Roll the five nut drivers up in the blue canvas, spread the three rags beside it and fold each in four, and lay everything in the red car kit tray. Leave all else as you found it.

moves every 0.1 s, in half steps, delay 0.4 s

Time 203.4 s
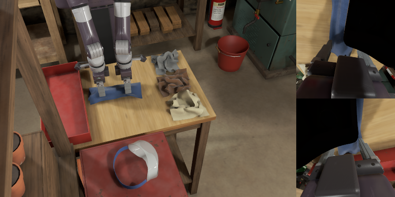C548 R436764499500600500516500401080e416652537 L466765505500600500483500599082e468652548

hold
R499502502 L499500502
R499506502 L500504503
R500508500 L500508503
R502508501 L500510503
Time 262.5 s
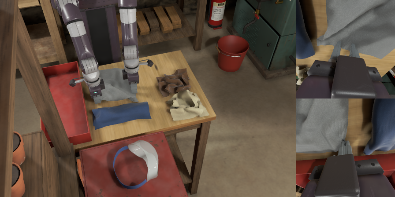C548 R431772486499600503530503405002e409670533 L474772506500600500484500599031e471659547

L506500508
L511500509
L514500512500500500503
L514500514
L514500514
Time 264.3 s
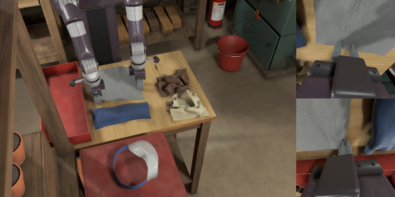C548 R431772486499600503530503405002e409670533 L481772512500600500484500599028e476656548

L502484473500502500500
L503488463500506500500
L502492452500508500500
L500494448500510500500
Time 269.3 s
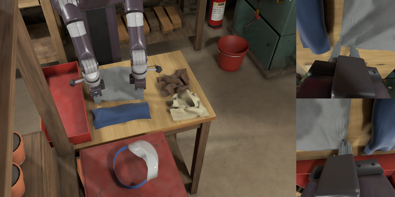C548 R431772486499600503530503405002e409670533 L482769495499600504493495600032e476670547

L496512499496498499500
hold
hold
hold
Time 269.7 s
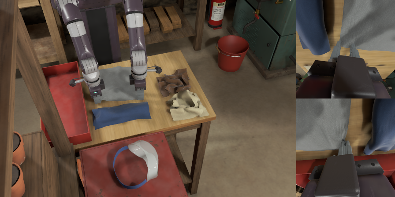C548 R431772486499600503530503405002e409670533 L482770495499600504493496600032e476671548

hold
L500500503
L500502503
L500504503
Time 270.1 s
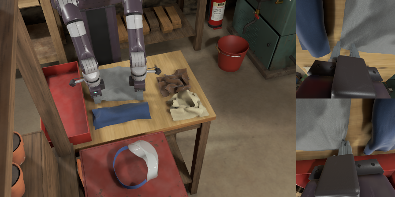C548 R431772486499600503530503405002e409670533 L482772494500600502492498600032e476672548

L499504504
L499504504
hold
L499504504500500500496
L499504507
L498504509502502501493
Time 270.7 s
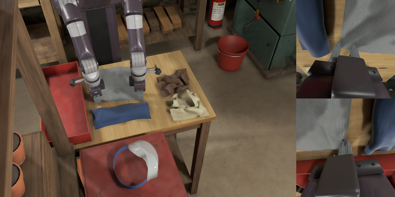C548 R431772486499600503530503405002e409670533 L482772494500600502492498600032e476672548

L498504512503502500504
L498502512
L498504512
L498504512502498501493
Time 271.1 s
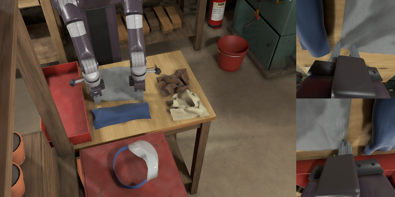C548 R431772486499600503530503405002e409670533 L482772495500600501492499600032e476672548

L500502513
L499504510500500500493
L499504510
L498502512503500500494
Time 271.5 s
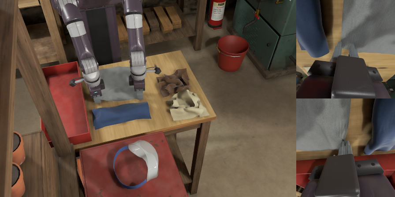C548 R431772486499600503530503405002e409670533 L481772496500600502492498600026e476671547

L498502512
L499504510500500500497
L499504510
L499504510
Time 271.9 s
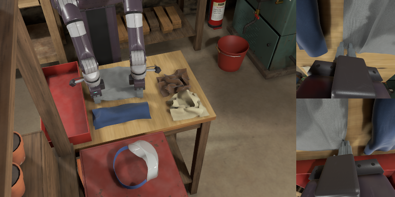C548 R431772486499600503530503405002e409670533 L481772497500600501492498600007e476669547

hold
hold
hold
hold
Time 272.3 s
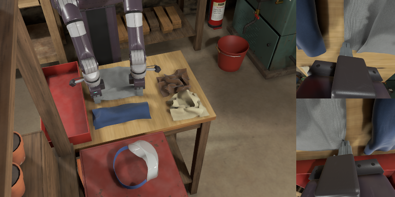C548 R431772486499600503530503405002e409670533 L481772498500600501492499600000e476668547

L500498503502500501510
L500490500503500500522
L501486493503500500500
L499484489504500501512
L498486490504502501500
L499488492504502501500
hold
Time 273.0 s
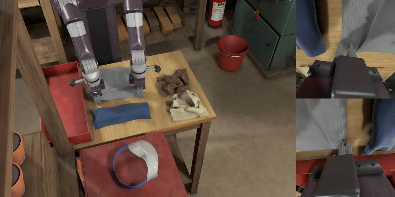C548 R431772486499600503530503405002e409670533 L481772498500600503492497600022e476667547

hold
hold
L499506504
L499512507
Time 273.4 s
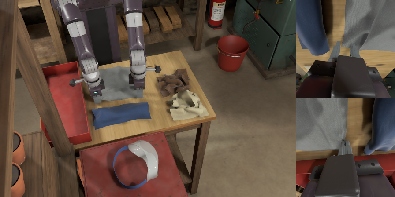C548 R431772486499600503530503405002e409670533 L481769495499600506493494600034e476670547

L499514510
L499512510
L499506507497500500500
L500500503
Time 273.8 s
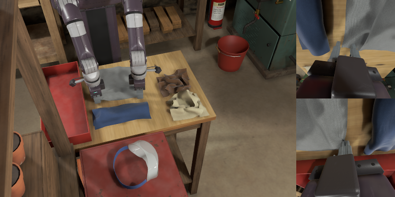C548 R431772486499600503530503405002e409670533 L481770496499600506493494600034e476671548

L500500503
hold
hold
L500502503
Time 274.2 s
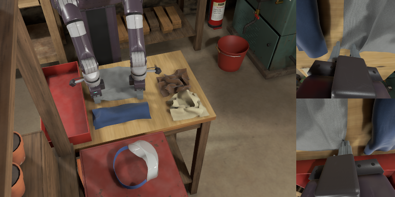C548 R431772486499600503530503405002e409670533 L481772497499600505493495600034e476672548

L500504503
hold
L500504503
hold
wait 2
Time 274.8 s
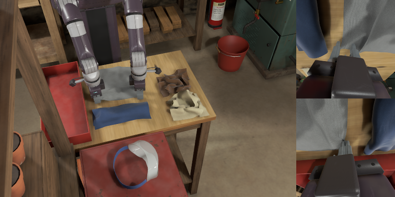C548 R430772486499600503530503405002e409670533 L481772497499600505493495600034e476672548

L499504504502500501496
hold
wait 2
L500506506501500498496
L499504507
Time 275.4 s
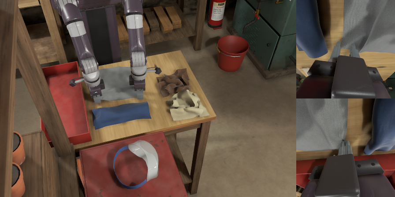C548 R431772486499600503530503405002e409671533 L481773497499600505493495600029e476672548

L499504507502500501496
hold
L499506507
hold
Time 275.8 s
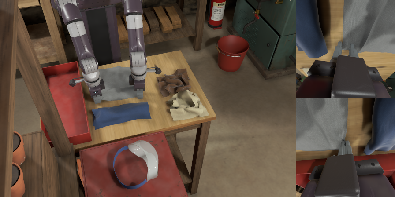C548 R430772486499600503530503405002e409670533 L481773497500600505493495600025e476672548

L499504507
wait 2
L499506507
L499506507502500501496
L499506510
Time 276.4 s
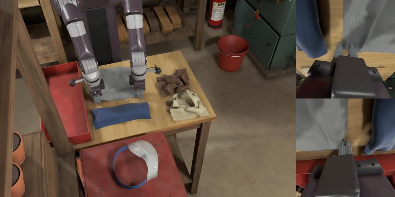C548 R430772486499600503530503405002e409670533 L481773497499600505493495600021e476671548

L499506510503500500493
L499506510
hold
L499504507
hold
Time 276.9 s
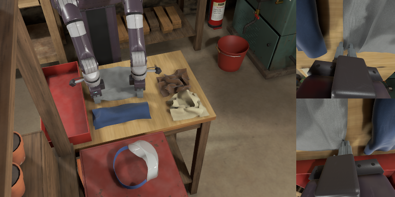C548 R430772486499600503530503405002e409670533 L481773497499600505493495600013e476671548

L500506506
hold
hold
hold
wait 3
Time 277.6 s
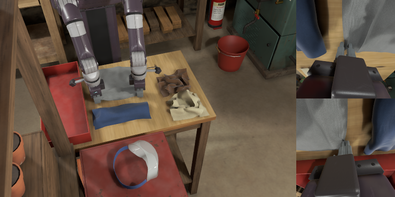C548 R430772486499600503530503405002e409670533 L481773498499600505493495600013e476671548

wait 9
L500504506
hold
L499506504
hold
hold
hold
hold
hold
hold
L500504506
hold
L499506504
hold
hold
hold
hold
hold
hold
hold
L499504504
hold
hold
L499506504
hold
hold
hold
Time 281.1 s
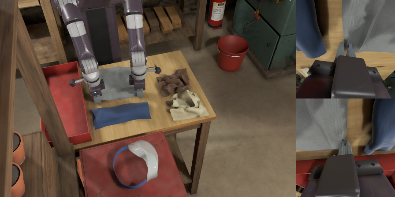C548 R430772486499600503530503405002e409670533 L481773498499600505493494600013e476671548

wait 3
L500504506500500500496
L499504507
L499506507500500500497
hold
L499506507500500500503
hold
L499504507502500501497
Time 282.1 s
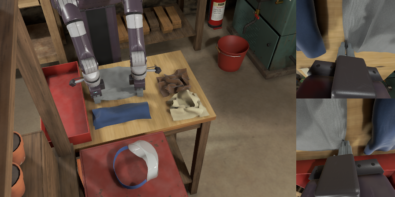C548 R430772486499600503530503405002e409670533 L481773498499600505493495600004e476671548

hold
hold
L499506504
hold
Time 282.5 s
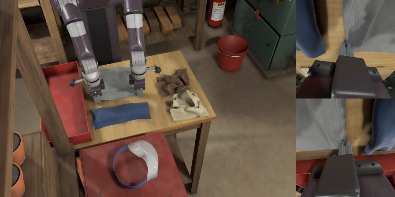C548 R430772486499600503530503405002e409670533 L481773498499600505493495600004e476670547

L499506507500500500504
hold
hold
hold
hold
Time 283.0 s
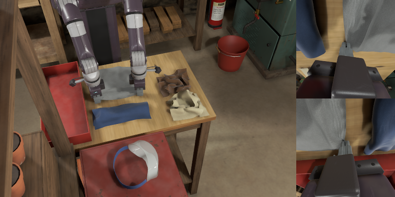C548 R430772486499600503530503405002e409670533 L481773498499600505493495600002e476670548

hold
R500494503 L500500506500498500500
R499488504500502500500 L500492506
R498482506 L500484506500498500500
R498476509499504502500 L500474503497498500500
R498472512499504502500 L502470504
R497470513498504499500 L502470504498498499500
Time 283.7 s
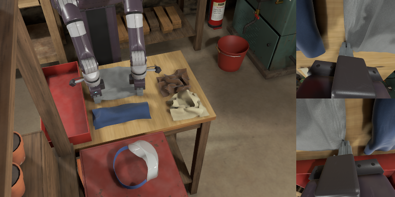C548 R431772486499600503530503405002e409670533 L481772499499600505493495600002e476669547

R496470517498504499500 L501470508498498499500
R496470523500504500500 L500468516498498499500
R494468532499504502500 L499468526497498500500
R492466538499506502500 L497466531497498500500
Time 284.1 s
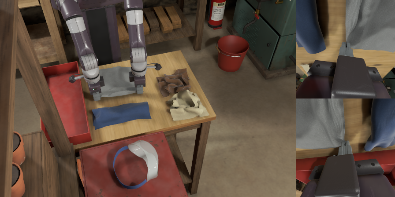C548 R430768487499600502527503404002e409664533 L482768499499600504491496600002e476664547

R492468540 L496470536498498499500
R492474543500504500500 L496474539498498499500
R492482543498506499500 L495482540498500499500
R491486545498506499500 L496486541497500497500
